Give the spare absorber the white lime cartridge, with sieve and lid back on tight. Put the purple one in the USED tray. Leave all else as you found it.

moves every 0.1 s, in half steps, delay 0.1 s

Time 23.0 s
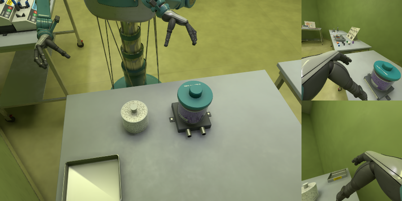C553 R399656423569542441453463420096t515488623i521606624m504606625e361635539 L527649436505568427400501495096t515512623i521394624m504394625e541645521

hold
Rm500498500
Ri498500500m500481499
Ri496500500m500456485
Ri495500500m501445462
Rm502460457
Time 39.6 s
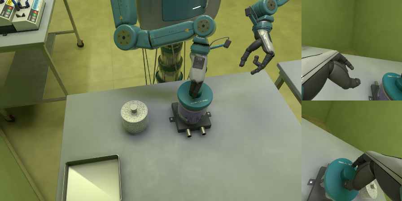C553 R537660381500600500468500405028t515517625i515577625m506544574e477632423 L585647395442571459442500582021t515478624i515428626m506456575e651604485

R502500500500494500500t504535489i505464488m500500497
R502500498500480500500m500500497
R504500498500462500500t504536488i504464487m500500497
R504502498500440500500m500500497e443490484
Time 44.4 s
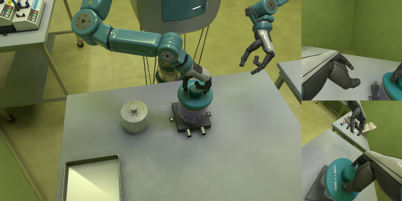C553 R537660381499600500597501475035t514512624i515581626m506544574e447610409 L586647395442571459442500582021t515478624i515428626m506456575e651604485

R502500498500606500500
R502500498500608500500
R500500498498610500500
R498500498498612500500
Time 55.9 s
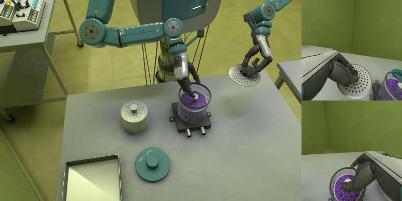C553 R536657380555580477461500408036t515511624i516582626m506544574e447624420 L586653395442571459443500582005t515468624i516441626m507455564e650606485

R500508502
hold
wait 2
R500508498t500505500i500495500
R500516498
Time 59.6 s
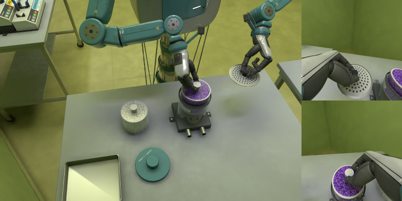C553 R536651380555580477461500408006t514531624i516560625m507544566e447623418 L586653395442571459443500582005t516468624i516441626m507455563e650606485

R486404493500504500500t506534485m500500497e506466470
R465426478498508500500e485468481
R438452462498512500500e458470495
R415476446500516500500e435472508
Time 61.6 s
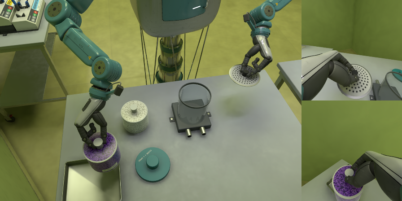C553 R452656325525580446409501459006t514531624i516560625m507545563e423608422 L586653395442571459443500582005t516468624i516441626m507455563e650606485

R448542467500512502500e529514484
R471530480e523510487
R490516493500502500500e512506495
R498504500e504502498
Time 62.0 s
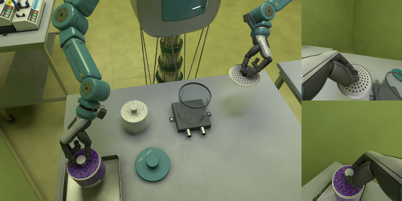C553 R440666317520580444406500467007t515531624i516560626m507545563e429611419 L586653395442571459443500582005t516468624i516441626m507455563e650606485

Re500500498
hold
hold
hold
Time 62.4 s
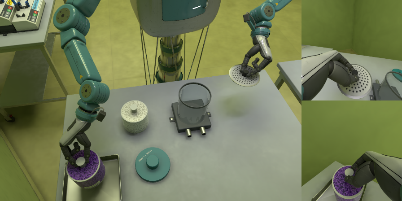C553 R440667317520580444406500467007t515531624i516560626m507545563e430611419 L586653395442571459443500582005t516468624i516441626m507455563e650606485

hold
R500502502
R500512502
R502526502
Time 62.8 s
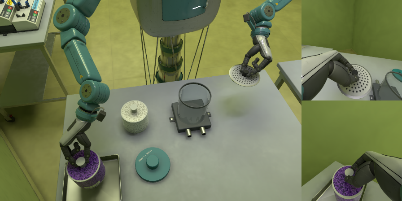C553 R440667317520580444406500467007t515531624i516560626m507545563e430611419 L586653395442571459443500582005t516468624i516441626m507455563e650606485

R500534502
R500534500
R500528500
R500520502
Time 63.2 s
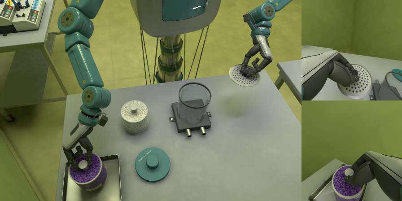C553 R440674317520580444406500467007t516531624i516560626m507545563e433614419 L586653395442571459443500582005t516468624i516441626m507455563e650606485

R500512502
R500504502
hold
hold
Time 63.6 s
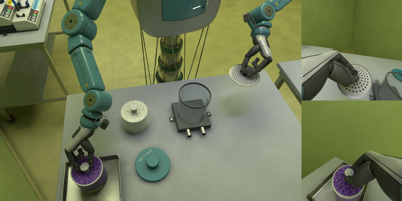C553 R440678317520580443406500467007t516531624i516560626m507545563e435616419 L586653395442571459443500582005t516468624i516441626m507455563e650606485

R500502500t503518494i503482493
Rt499500500i500500501
R500500500t500499500i500501500
R498500500500500500500t500499500i500501500
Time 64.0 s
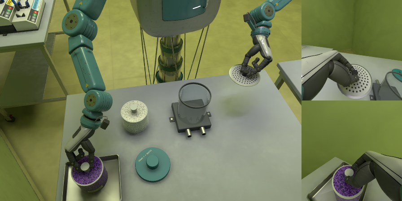C553 R440678317520580443406500467009t515529624i515561626m507545563e435616419 L586653395442571459443500582005t516468624i516441626m507455563e650606485

Rt501499499i500502499
Rt501499499i500503499
Rt501494500i500509500m500498503
Rt501491500i500511500m500499503
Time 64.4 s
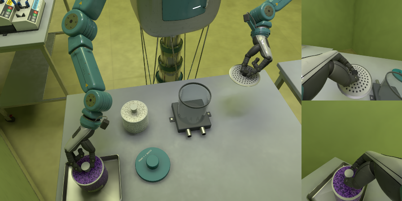C553 R440678317520580443406500467014t515525624i516564625m507545563e435616419 L586653395442571459443500582005t516468624i516441626m507455563e650606485

Rt500492500m500499508
R502498500t500498500m500499507
R502490500m499500506
R500478502m499500504
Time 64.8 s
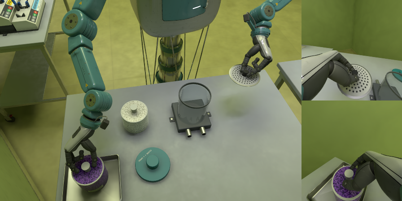C553 R440677317520580443406500467025t516518624i516574625m507543571e435616419 L586653395442571459443500582005t516468624i516441626m507455563e650606485

R502466504
R505460510
R520460531500496500500e459482517
R535466554500494500500e448482529
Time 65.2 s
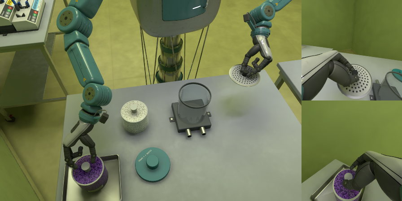C553 R441670319520580443406500467024t516519624i516574625m506543574e431614420 L586653395442571459443500582005t516468624i516441626m507455563e650606485

R549472577500490500500e448486537
R558478592500488500500e451488541
R564484598500486500500e457486539 Lt503467485i507535481
R566490600500484500500
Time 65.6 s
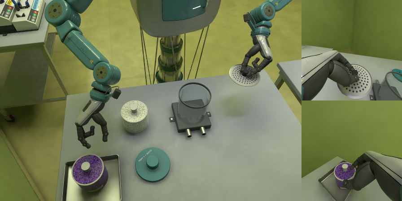C553 R452664336524580444408499460024t516519624i516574625m506543574e420611427 L586653395442571459443501582005t516468624i516441626m507455563e650606485

R566496600500482500500
R566500602502484498500
R566506602502486498500
R564510596500486500500
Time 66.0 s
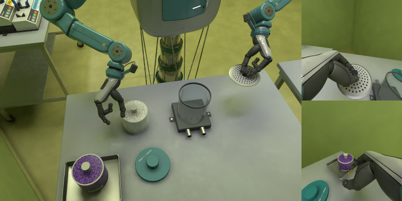C553 R465663357530580448413500450024t516519624i516574625m506543574e415609434 L586653395442571459443500582005t515468624i516441626m507455563e650606485

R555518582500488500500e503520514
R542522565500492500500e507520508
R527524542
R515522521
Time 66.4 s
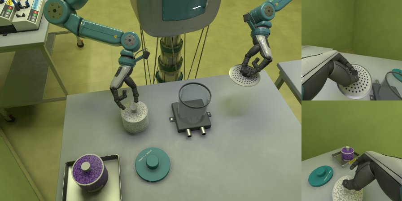C553 R476667374533580450417499444024t516519624i516574625m506543574e415613437 L586653395442571459443500582005t515468624i516441626m507455563e650606485

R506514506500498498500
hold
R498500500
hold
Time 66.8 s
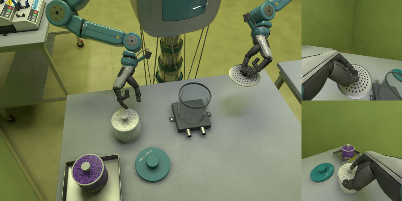C553 R477669375535579450418500443024t516519624i516574625m506543574e416615438 L586653395442571459443500582005t515468624i516441626m507455563e650606485

hold
R493496490500502500500
R481492479500504500500
R468490464500508500500
R463494458502512500500
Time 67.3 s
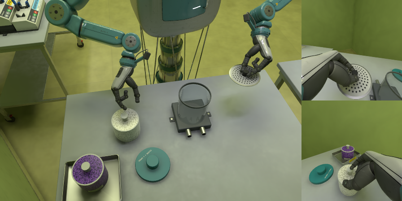C553 R474668372534580450417500445024t516519624i516574625m506543574e415614437 L586653395442571459443500582005t515468624i516441626m507455563e650606485

R470506466502510500500
R483516481500506500500
hold
R498504498
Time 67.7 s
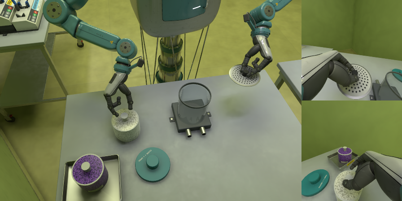C553 R469670366530580448413500450024t516519624i516574625m506543574e415614437 L586653395442571459443500582005t515468624i516441626m507455563e650606485

hold
hold
Lt505466485
R502504502
R502512502
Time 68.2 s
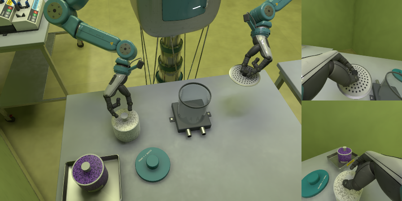C553 R469670366530580448413500450024t516519624i516574625m506543574e415614437 L586653395442571459443500582005t515468624i516441626m507455563e650606485

R502524502
R500534502
R500534502
R500528502
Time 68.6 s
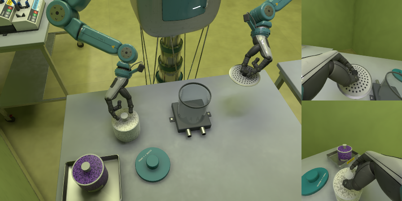C553 R469676366530580448413500450024t516519624i516574625m506543574e416616438 L586653395442571459443500582005t516468624i516441626m507455563e650606485

R500518500
hold
hold
hold
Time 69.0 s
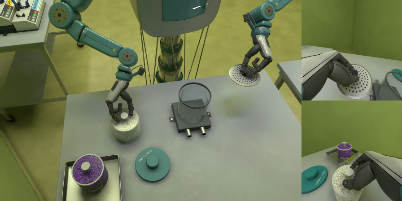C553 R469679366530580448413500450024t516519624i516574625m506543574e418618438 L586653395442571459443500582005t516468624i516441626m507455563e650606485

Rt499504500i499496500
hold
Rt500504500i500495500
Rt500503500i500495500
Rt500503500i500495500
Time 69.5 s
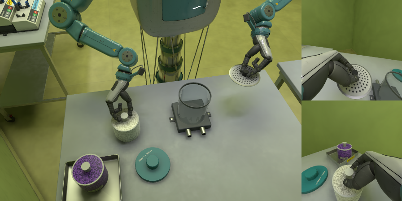C553 R469679366530580448413500450017t515524624i515569625m506543574e418618438 L586653395442571459443500582005t516468624i516441626m507455563e650606485

Rt500503500i500495500
Rt500503500i500495500
Rt500503500i500495500
Rt500503500i500495500
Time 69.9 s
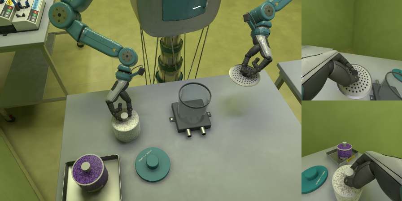C553 R469679366530580448413500450011t515527624i515564626m506543574e418618438 L586653395442571459443500582005t516468624i516441626m507455563e650606485

Rt500504500i500499499
Rt500504500i500500499
Rt500499500i500497499
Rt501511497i502484496m500500499
Rt502524491i505472489m500500497
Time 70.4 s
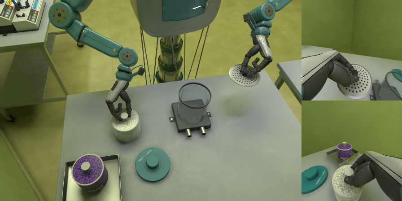C553 R469679366530580448413500450009t515529624i515563625m506543574e418618438 L586653395442571459443500582005t516468624i516441626m507455563e650606485

Rt504534485i507465483
Ri507467483m500500497
R502492500m500500497e498492494
R502480500m500500497
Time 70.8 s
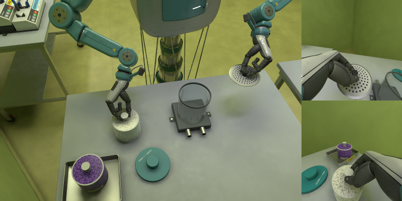C553 R469679366530580448413500450006t515531624i516560625m506544571e418618438 L586653395442571459443500582005t516468624i516441626m507455563e650606485

R502454498500498500500m500500497
R504426498500492502500
R514400497498486500500i507467483m500500497
R528386496498482500500
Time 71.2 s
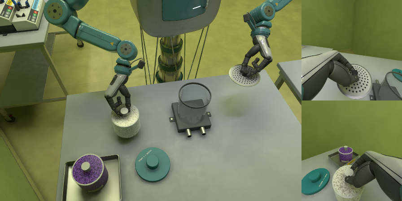C553 R470668366532580449415500447006t514531624i516561625m506544567e415614437 L586653395442571459443500582005t516468624i516441626m507455563e650606485

R546386497500478500500m500500497e492462475
R562392496500476500500e506474466
R578404497500474500500t506533485m500501498e523492461
R590418500500472500500e539506456
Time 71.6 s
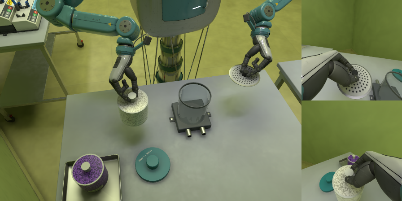C553 R481646366539580455425500434006t514531624i515561625m506544564e413606432 L586653395442571459443500582005t516468624i516441626m507455563e650606485

R602432505500470500500e551516453
R610444511500470498500e563522450
R613458519500472498500e571524450
R614472527498472500500e577524455
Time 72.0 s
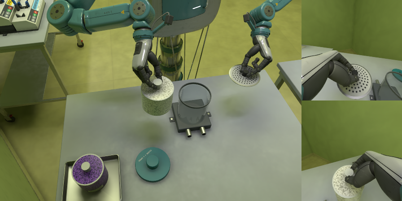C553 R504633367548580465441500419006t514531624i515561625m506545563e424609422 L586653395442571459443500582005t516468624i516441626m507455563e650606485

R614484533498474500500e581524463
R608498541500478500500e582526473
R594508542500482498500e573526483
R572516537500486498500e555524493
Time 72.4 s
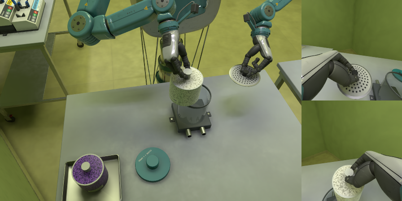C553 R529631376554580474457500410006t514531624i515561625m506545563e445616414 L586653395442571459443500582005t516468624i516441626m507455563e650606485

R546520527500492500500e534518500
R523520518500496500500e516512505
R507514508e502506504
R502504502
